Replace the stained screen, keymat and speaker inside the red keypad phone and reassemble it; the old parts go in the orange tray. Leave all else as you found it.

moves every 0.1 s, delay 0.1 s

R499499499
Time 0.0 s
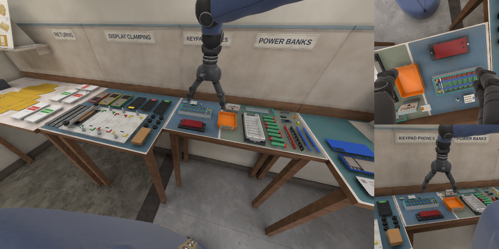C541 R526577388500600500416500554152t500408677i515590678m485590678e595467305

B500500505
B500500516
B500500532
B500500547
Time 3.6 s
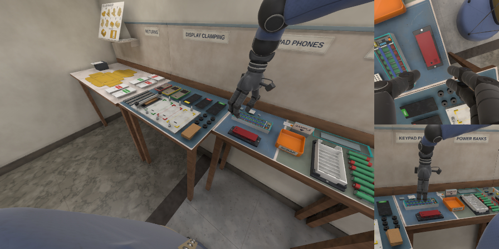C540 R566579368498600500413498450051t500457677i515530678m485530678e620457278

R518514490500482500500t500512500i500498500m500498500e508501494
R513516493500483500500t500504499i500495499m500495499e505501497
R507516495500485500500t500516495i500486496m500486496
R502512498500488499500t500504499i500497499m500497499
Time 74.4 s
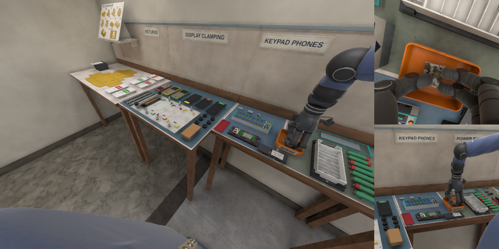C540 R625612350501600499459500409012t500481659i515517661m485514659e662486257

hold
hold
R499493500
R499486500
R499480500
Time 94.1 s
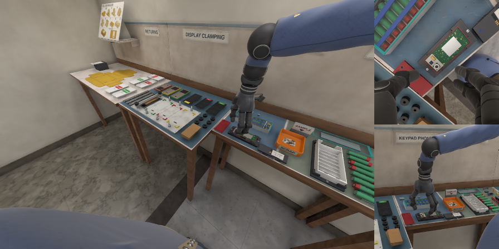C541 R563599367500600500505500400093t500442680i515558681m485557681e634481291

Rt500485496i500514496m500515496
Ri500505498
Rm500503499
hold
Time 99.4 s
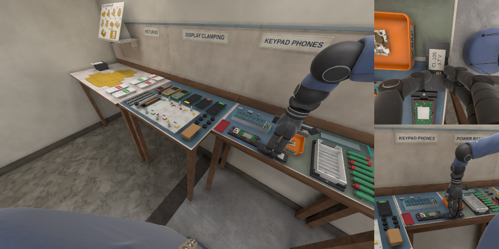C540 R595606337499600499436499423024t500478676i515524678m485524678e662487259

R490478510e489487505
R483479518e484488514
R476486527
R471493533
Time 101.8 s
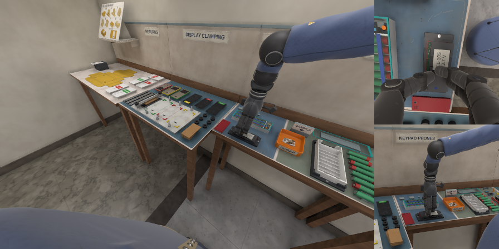C540 R573603365500600499438499421011t500485674i515505672m485531680e640483286

R499500499
R499498499
R499496500497500499500
R499495500494500499500
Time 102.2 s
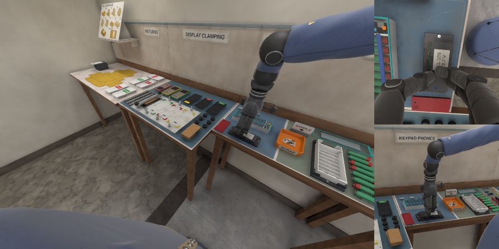C540 R573603364500600499438499421011t500485674i515505672m485531680e640483286

R499495503493500499500
R500497504494500499500
R501498505496500499500
R502499504
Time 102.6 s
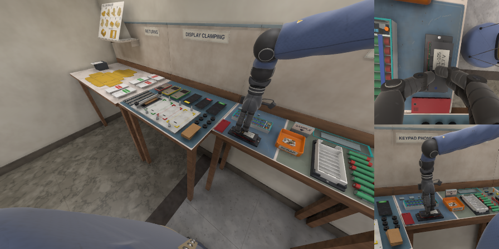C541 R573601365501599490438492422011t500485674i515505672m485531680e635482290

hold
hold
hold
R498500501499500499500e493496504
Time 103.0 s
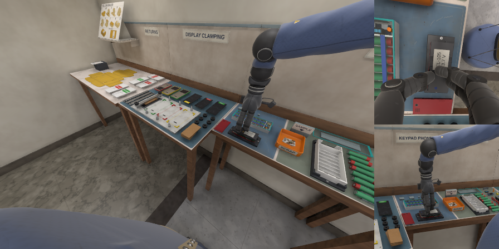C541 R574602366501599489438492422011t500485674i515505672m485531680e634482291

R498502502498500499500e488492505
R499503501e489493504
R499504500e493495501
R499504500e497499502
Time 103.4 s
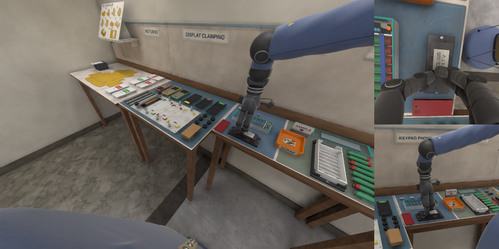C541 R574603367502599487438491422011t500485674i515505672m485531680e631479292

R499504500e499502502
Re501503502
hold
hold
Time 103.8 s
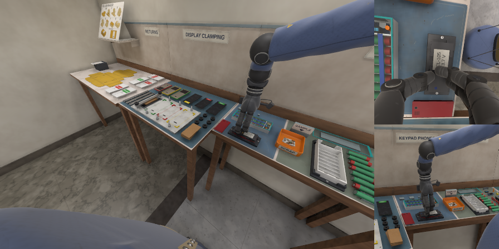C540 R574604367501599487438491422011t500485674i515505672m485531680e629479293

hold
R498500499501500499500t500515493i500501500
R497499498503499499500t500509496i500506502m500478493
R496499496504499499500t500496500i500515504m500489496
R496499496504500499500t500488502i500520506m500497498
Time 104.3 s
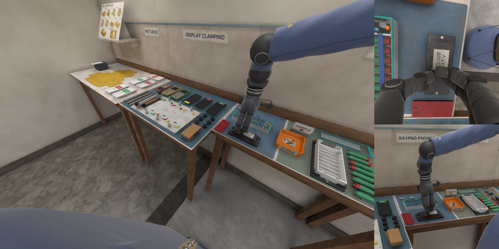C541 R574604367502599488439491422011t500485674i515506672m485530680e630478292

R496499496504500498500t500487502i500517504
R497499497504500498500t500489502
R497498497t500496501i500504501m500501500
R498497498501500500500i500503501
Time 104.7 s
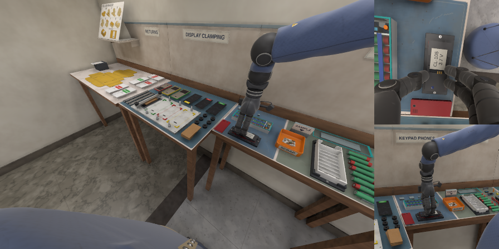C541 R573604365504600494439498421032t500471676i515525677m485527678e632477290

R500495498502500503500
R501493499504500505500
R501494499503500504500i500499500
Ri500499500
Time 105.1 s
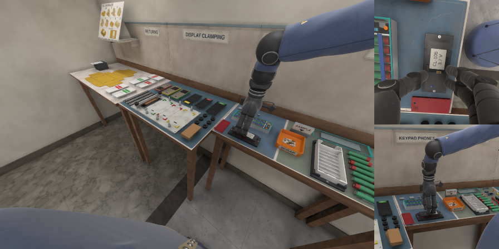C541 R573602365500600497439498421035t500471677i515528678m485527678e636478286

hold
R498499500
hold
R499501499500503500500
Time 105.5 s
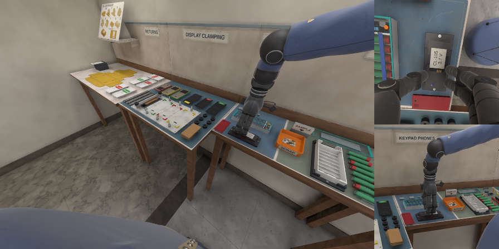C541 R573602365499600498439498421034t500471677i515527678m485527678e637478285

R499503499500505500500i500501500
R499505499
R499505500
R499503500
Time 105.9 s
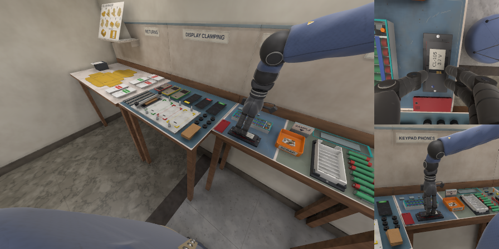C541 R573603365499600498436498424034t500471677i515528678m485527678e638480286

hold
Ri500496500m500496500
Ri500493500m500493500
Rt500509497i500493498m500494498
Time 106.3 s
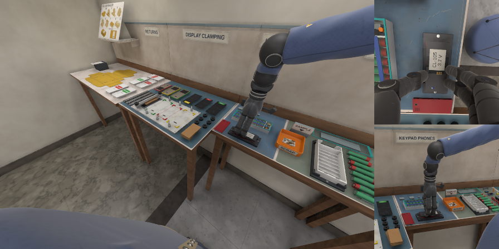C540 R573604365499600498436498423033t500471677i515527678m485526678e638480286

Rt500520494i500487496m500487496
Rt500526490i500482493m500483493
R499500500t500521492
Rm500483494
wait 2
R499500499500499500500
hold
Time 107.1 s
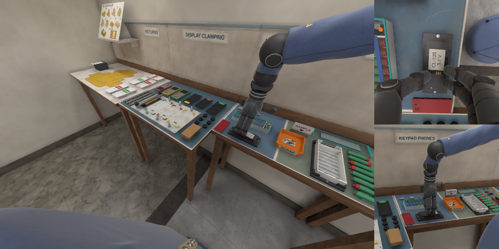C540 R573604365499600498436498423024t500477675i515524678m485523678e638480286

R498499499500499500500
hold
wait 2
R499503500
R499506500
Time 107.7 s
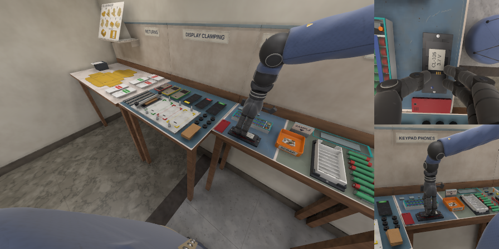C540 R573604364499600498437498423024t500477675i515523678m485523678e638480286

R499508500
R499511500
R499512500
hold
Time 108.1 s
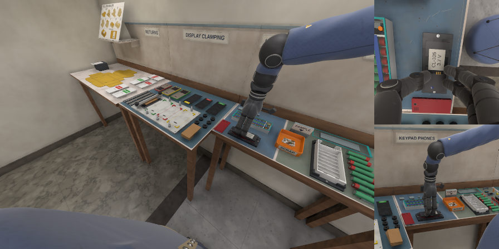C540 R573605365499600499437498423024t500477675i515524677m485523678e638481287

R499507500e500503502
R499502500
R499499499
R499496499
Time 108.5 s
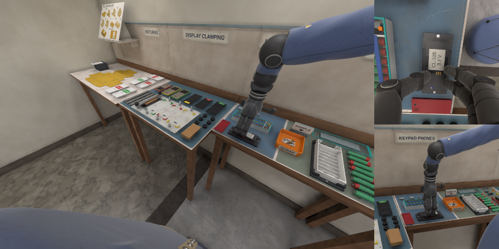C540 R573604365499600498437498423024t500477675i515524677m485523678e638480286

hold
hold
hold
R499498500i500483494
Rt500515495i500488496m500488496
